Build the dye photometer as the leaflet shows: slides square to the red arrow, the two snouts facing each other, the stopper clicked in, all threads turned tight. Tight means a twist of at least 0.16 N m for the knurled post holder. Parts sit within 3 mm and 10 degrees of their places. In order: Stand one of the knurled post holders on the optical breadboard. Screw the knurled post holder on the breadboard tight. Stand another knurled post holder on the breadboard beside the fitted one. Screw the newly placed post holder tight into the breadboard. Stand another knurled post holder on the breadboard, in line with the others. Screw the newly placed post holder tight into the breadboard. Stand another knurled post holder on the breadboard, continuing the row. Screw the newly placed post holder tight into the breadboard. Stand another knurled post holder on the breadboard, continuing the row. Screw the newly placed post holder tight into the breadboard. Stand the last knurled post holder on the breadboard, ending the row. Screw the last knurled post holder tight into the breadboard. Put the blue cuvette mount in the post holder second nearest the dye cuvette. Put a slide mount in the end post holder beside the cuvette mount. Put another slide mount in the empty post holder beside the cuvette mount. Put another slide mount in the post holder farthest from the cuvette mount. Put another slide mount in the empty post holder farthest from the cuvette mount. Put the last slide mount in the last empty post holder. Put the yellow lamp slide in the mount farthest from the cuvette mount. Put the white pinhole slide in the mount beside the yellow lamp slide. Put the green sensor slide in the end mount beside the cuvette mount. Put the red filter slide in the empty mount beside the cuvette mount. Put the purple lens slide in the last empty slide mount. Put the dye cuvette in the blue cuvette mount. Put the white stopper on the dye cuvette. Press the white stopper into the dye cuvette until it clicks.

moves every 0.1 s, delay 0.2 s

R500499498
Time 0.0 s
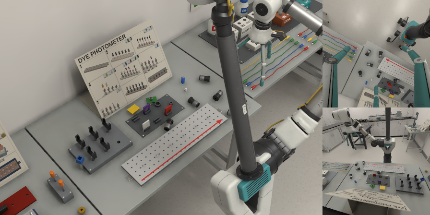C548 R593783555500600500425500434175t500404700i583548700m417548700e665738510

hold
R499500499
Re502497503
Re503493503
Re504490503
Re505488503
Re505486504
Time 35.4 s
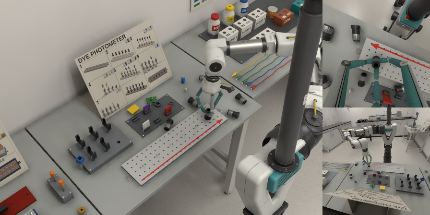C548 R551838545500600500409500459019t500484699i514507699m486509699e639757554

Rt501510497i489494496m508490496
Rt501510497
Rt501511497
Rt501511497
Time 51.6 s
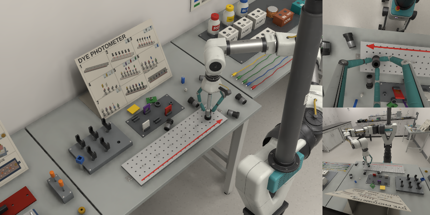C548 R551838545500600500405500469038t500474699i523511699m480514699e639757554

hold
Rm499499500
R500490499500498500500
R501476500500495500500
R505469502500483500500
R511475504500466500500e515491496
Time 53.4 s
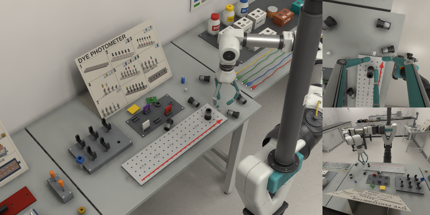C548 R567831553500600499551499414042t500473700i524513699m476513699e656757549

R520502508500434500500
R519503509500434500500
R519502509500434500500
R520502509500435501500
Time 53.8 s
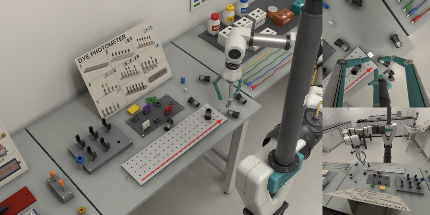C548 R573832556500600499595500468042t500473700i524513699m476513699e662759547

R520502509500435501500
R520503509500435500500
R519502509500434500500e516501491
R519502509500434500500
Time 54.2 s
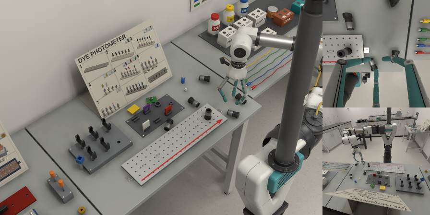C548 R579834560500600499593500538042t500473700i524513699m476513699e667760544

R519502509500434501500
R520502508500434501500
R520502508500434500500
R520502508500435500500
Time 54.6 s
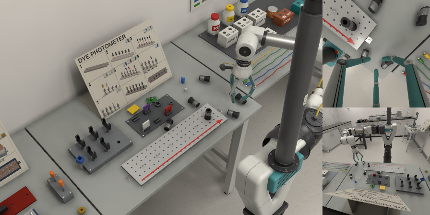C548 R585835563500600500545500589042t500473700i524513699m476513699e672761541

R519502509500435500500
R520502509500435500500
R516501507500445500500
R511500504500464500500
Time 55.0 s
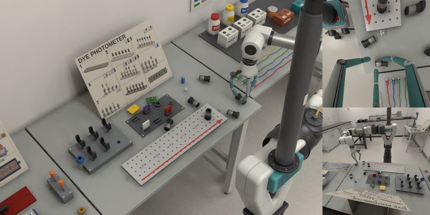C548 R592836566500600500476500597042t500473700i524513699m476513699e677762538

hold
R501499500501493500500
hold
hold
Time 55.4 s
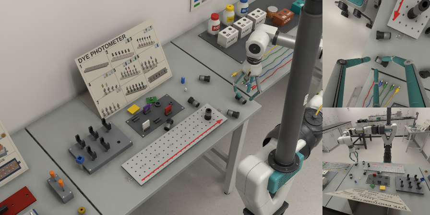C548 R595836568500600500441500580042t500473700i524513699m476513699e679763537

R500498499500500500500
hold
hold
R499508498
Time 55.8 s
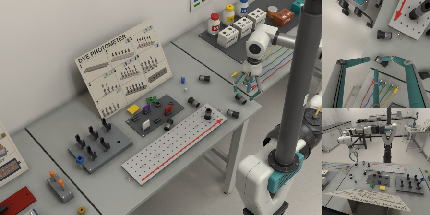C548 R595836568500600500439500580042t500473700i524513699m476513699e679763536

R499518498
R499524497
R499523498
R500520498
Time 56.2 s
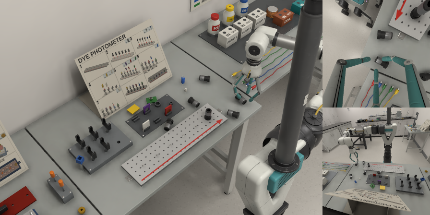C548 R595841568500600500440500580042t500473700i524513699m476513699e678763537

R500517498
R500512498
hold
hold
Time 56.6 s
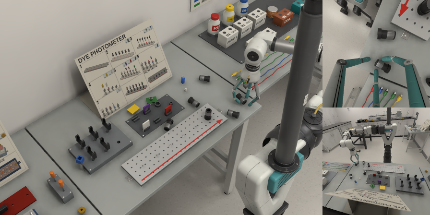C548 R595847568500600500440500580042t500473700i524513699m476513699e678764537

hold
R500499499
hold
Ri498499501m502499501
Ri496498500m504498500
hold
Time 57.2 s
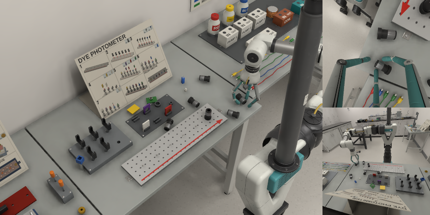C548 R595848568500600500440500580042t500473700i524513700m476513700e678764537

Ri495498499m505497499
Ri496498499m505498499
Ri496498500m504498500
Ri496498500m504498500
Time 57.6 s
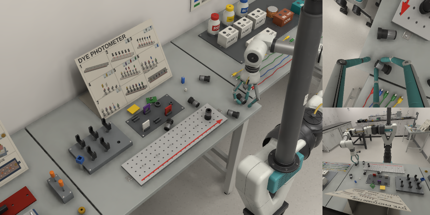C548 R595848568500600500440500580034t500473700i519511699m482510699e678764537

Rm505498499
hold
hold
Rm503499499
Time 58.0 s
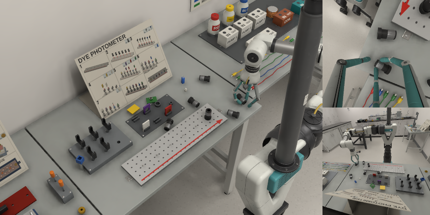C548 R595848568500600500440500580032t500473700i518510700m483509699e678764537

R500498499i496499499
R499493500e499496501
R497488502
R495485505
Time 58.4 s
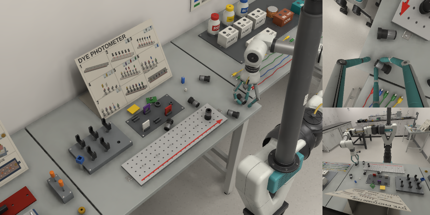C548 R595847568500600500440500580032t500473700i518510700m483509699e678764537

R494484507
R492485509
R491486511499500499500
R490489513493500494500
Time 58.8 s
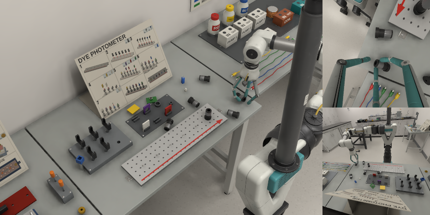C548 R593843570500600500440500580032t500473700i518510700m483509699e676763538

R488491514486500489500
R486494516480500485500
R486497516478500483500
R486498515480500485500e434499528
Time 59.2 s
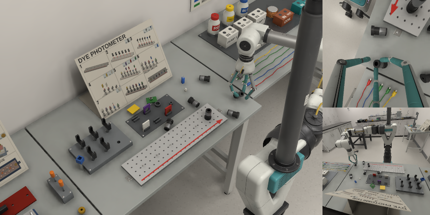C548 R590840574509599488440515579031t500473700i518509700m483509699e665762545

R488500514484500487500
R489500512490500492500
R491501510
R494500506
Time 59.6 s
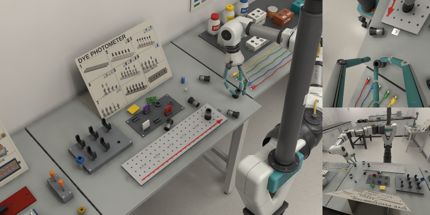C548 R587840578523592469444539574031t500473700i518509700m483509699e646762553

hold
R499499500
hold
hold
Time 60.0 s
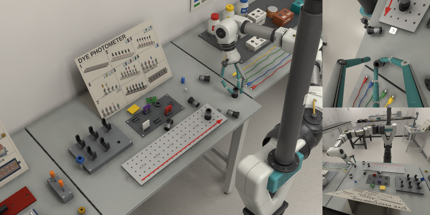C548 R586840580524591467445541573031t500473700i518509700m483509699e642762554

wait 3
R500499498
hold
hold
R501499496506500505500i498500500m501500500
R503498495512500509500i500500501m500500501
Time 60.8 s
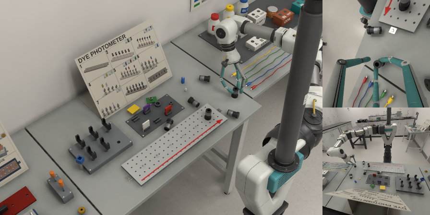C548 R586841580524591468445540573031t500473700i518509700m483508699e643762554

R504498493518500513500t500499500i501501500m499501500
R505497493520500515500t500498500i502501500m499501500
R504498493520500515500t500497500i502501499m498501499
R503499493519500515500t500497500i503502500m497502500
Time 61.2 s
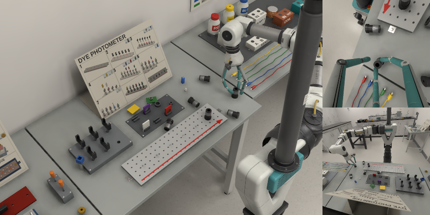C548 R586841580514597483441522578034t500472700i519510700m482509699e655761550

R501499496514500511500t500497500i506504500m493505500
R499499499t500499500
R497500502t500502500
R496501503
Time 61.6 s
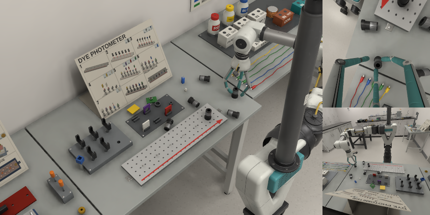C548 R586841580501600499440501580045t500468700i524514700m476513699e667762544

hold
R499499500
hold
hold
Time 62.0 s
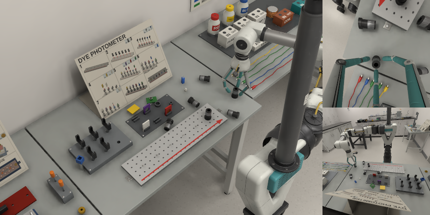C548 R585842581500600500440500580046t500471700i525514700m475514699e667762544

R500498498t500505500i495497500m504498500
R500498497
Rt500505500i495498500m504498500
Rt500505500i495498500m504498500
Rt500505500i495497500m504498500
